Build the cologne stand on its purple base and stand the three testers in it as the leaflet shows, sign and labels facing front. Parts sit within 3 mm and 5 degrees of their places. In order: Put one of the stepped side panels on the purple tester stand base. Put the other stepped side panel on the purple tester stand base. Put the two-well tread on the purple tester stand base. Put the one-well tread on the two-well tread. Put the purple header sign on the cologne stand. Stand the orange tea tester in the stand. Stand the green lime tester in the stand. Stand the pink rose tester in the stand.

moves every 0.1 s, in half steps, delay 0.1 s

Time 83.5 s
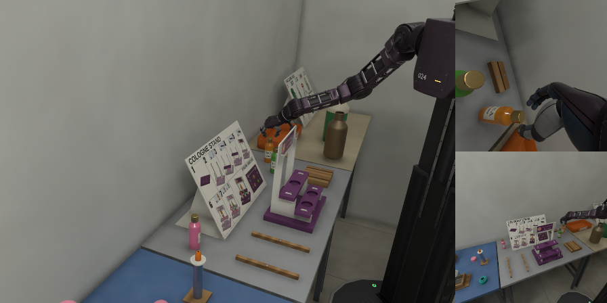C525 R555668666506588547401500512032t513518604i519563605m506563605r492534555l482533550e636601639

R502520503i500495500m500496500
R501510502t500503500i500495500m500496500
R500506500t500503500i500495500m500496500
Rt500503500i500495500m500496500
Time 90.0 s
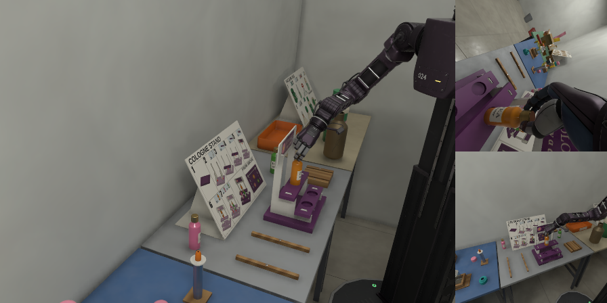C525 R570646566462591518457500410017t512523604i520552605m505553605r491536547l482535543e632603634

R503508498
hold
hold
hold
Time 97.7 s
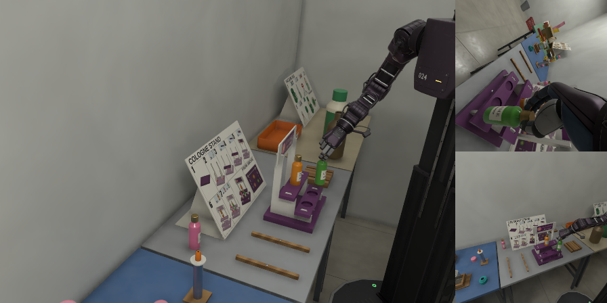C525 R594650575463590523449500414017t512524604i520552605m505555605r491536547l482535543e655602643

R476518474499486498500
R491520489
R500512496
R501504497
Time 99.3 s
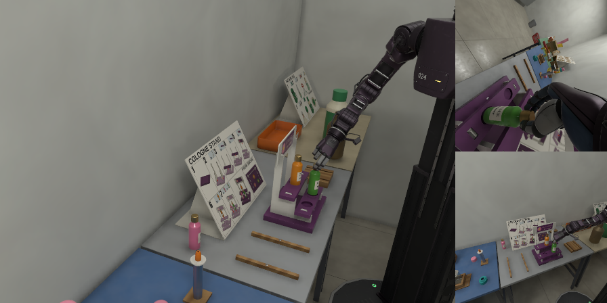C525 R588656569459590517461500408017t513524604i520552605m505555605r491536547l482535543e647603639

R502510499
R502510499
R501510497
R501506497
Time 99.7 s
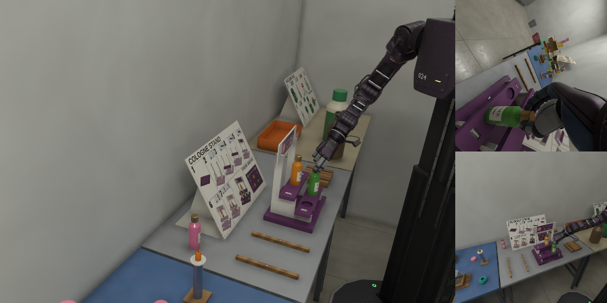C525 R588659569459590517461500408017t512524604i520552605m505555605r491536547l482535543e648604639

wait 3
Rt500504499i500497499m500498499
Rt501500500i500499500m500499500
Rt500498500i500502500m500502500
Rt500496500i500505500m500505500
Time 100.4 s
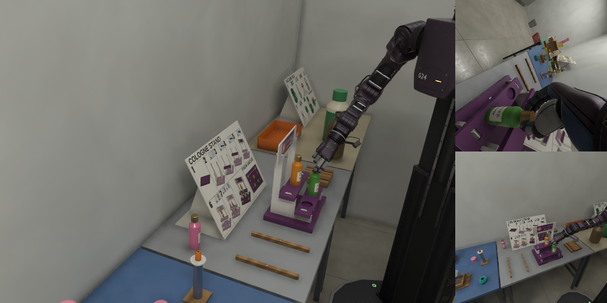C525 R588659569459590517461499408018t512523604i520552605m505555605r491536547l482535543e648604638

Rt500493500i500511500m500509500r500500501l500500501
Rm500507500r501497503l500499503
Ri500506500m500504500r500499505
Rr500499503l501498504
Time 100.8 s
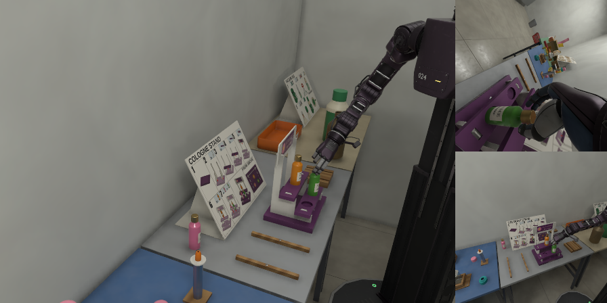C525 R588660569459590517461500408034t512516604i520563605m505563605r492534550l482534545e648604638

R501490497r500500502l500500503
R505478497r500501503
R509460495l500500501
R512444493r500500503l500500501
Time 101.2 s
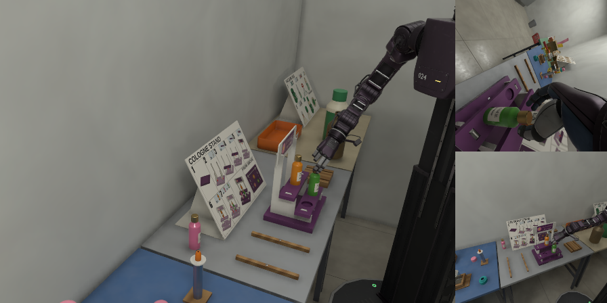C525 R589657569459590517461499408035t512515604i520563605m505563605r492534553l481534548e648604639

R500432496499506503500t501497500i500504500m500504500
R477426497499514505500
R458426503498522508500l501500501
R450436513498524508500t500498500
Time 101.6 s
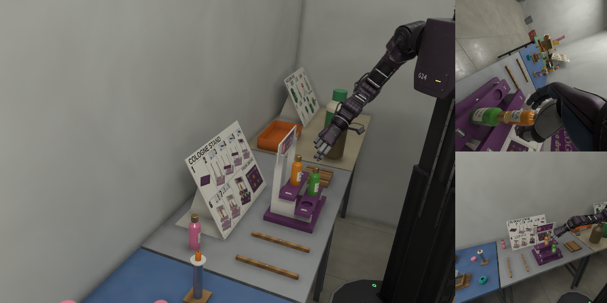C525 R587643569458589518456498410040t513513604i520566605m505566605r492534555l481534549e647602640

R455450519498522508500
R468464516500518507500l500499501
R482478508500510504500
R492490502501504502500
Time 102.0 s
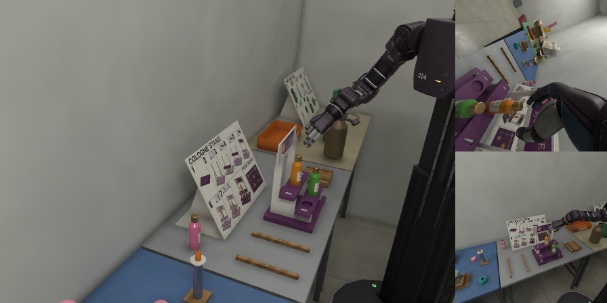C525 R579633573456587523443494418042t513512604i520567605m505567605r492534555l482533550e644603639

hold
hold
hold
B501501500
B504505500
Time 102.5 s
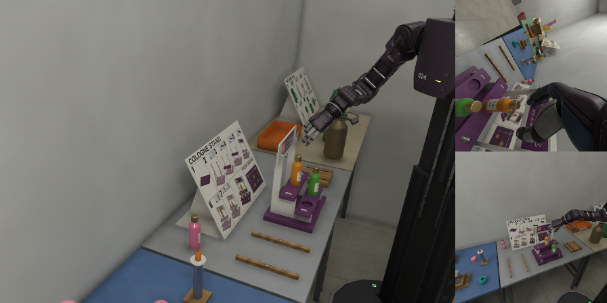C525 R578633573456587524443494418042t513512604i520567605m505567605r492534555l482533550e643603639

B509509500
B515514500
B520520500
R496502493 B524525500
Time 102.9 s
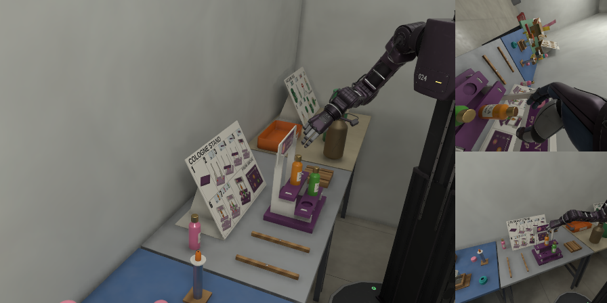C525 R576633567456587524443494418042t513512604i520567605m505567605r492534555l482533550e641603634

B529529500
B533532500
B537536500
B540540500
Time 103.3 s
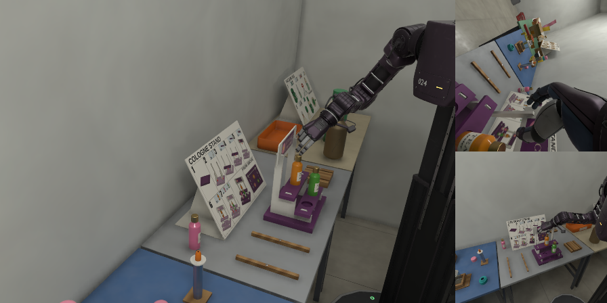C525 R567633547456587524443494418042t513512604i520567605m505567605r492534555l482533550e632603613

B543543500
B545545500
B548548500
B550549500
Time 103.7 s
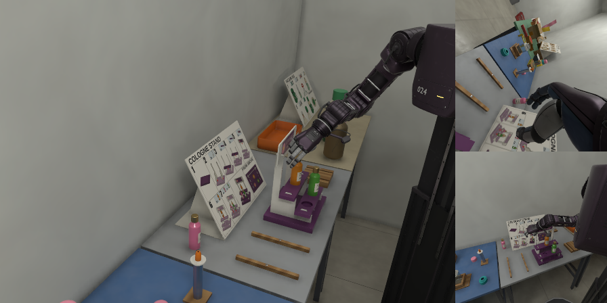C525 R557633525456587524443494418042t513512604i520567605m505567605r492534555l482533550e623603594

B551551500
B550551500
B551551500
B551550500
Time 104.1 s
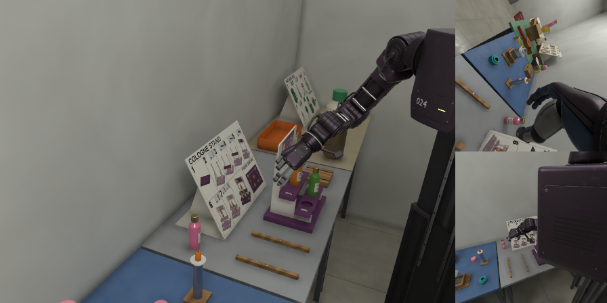C525 R544633497457587524443494418042t513512604i520567605m505567605r492534555l482533550e611603566

B550549500
B548548500
B547547500
B545544500
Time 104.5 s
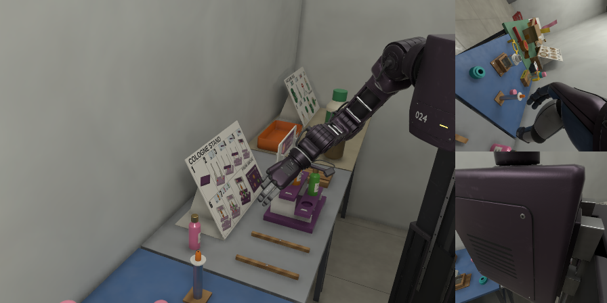C525 R531633469457587524443494418042t513512604i520567605m505567605r492534555l482533550e598603538

B542541500
B538538500
B534535500
B530530500
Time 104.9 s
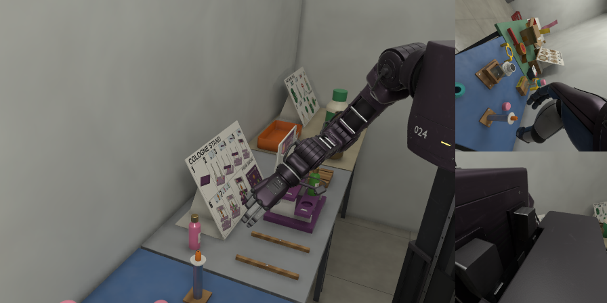C525 R520633444457587524443494418042t513512604i520567605m505567605r492534555l482533550e585603510

B527526500
B522522500
B517517500
B512512500
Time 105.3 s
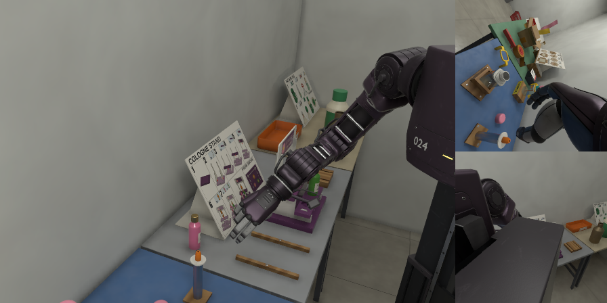C525 R514633432457587524443494418042t513512604i520567605m505567605r492534555l482533550e580603500

B507507500
hold
hold
hold
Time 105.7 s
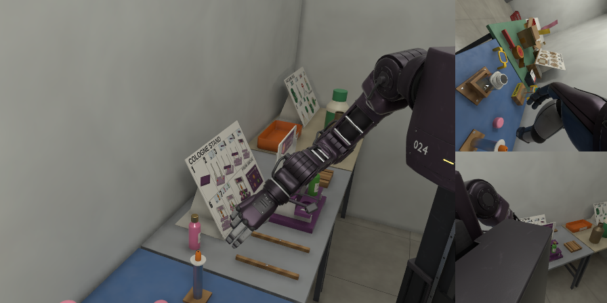C525 R513633429457587524443494418042t513512604i520567605m505567605r492534555l482533550e578603495

hold
hold
hold
hold
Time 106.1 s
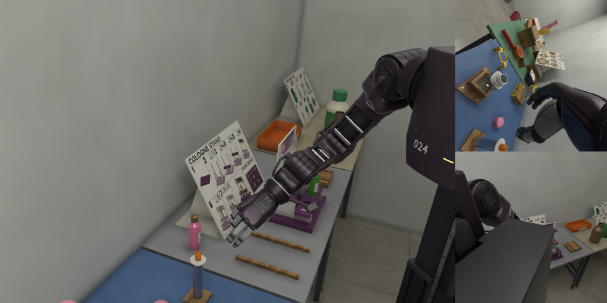C525 R513633429456587524443494418042t513512604i520567605m505567605r492534555l482533550e578603495

hold
R492502509502504499500
R482504522501510497500
R467508539501518495500
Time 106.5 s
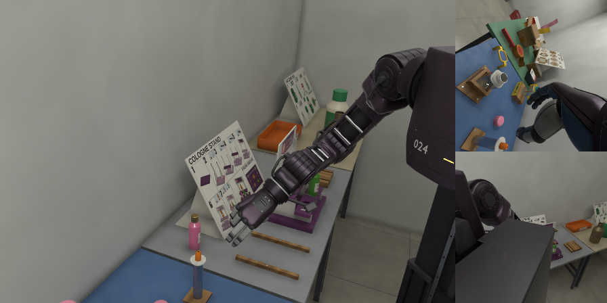C525 R512633432458587526440495420042t513512604i520567605m505567605r492534555l482533550e578603496

R457512554502522492500
R447512569502528487500
R444512583501532486500
R447512593499532487500
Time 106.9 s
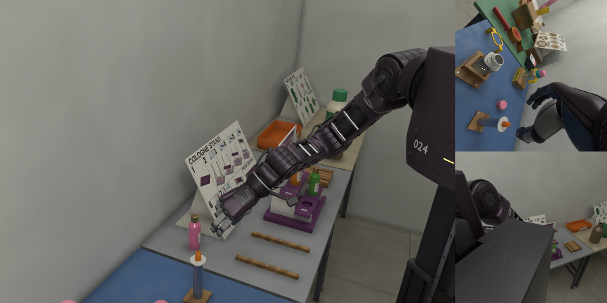C525 R502636446471590533426501432042t513512604i520567605m505567605r492534555l482533550e574600498

R453510596500528488500
R460508599499522491500
R464508599500516496500
R470516600502510499500
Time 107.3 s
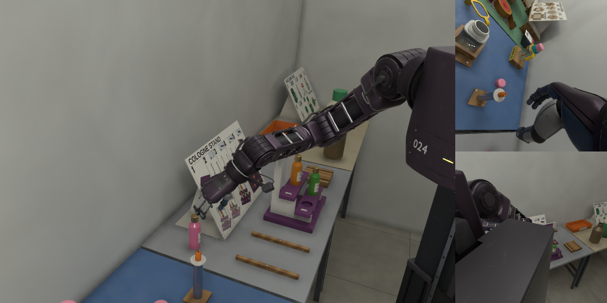C525 R494638467483592536417506445042t513512604i520567605m505567605r492534555l482533550e573593505

R472526599504504502500
R475542593503502505500
R475554586502502508500
R477564580503500510500
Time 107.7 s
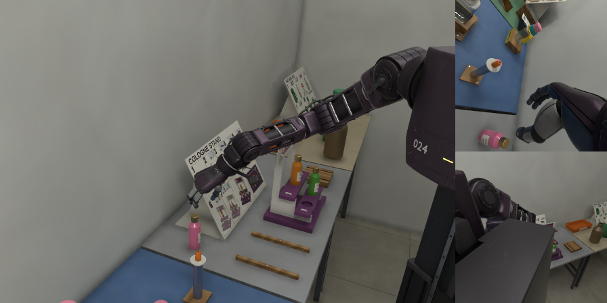C525 R489645484482591538415505447042t513512604i520567605m505567605r492534555l482533550e574588509

R478568575503500510500
R481566564505500509500
R484558548504500507500
R491546528
